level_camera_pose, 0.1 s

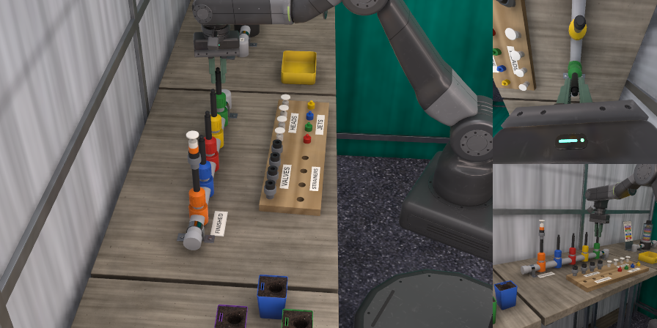R -85 912 1501, 0 100 0, -100 0 -5, 14. Base. Camera 1063, -1 62 78, 100 1 0
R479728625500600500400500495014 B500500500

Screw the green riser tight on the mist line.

R479728625500600500409500542008
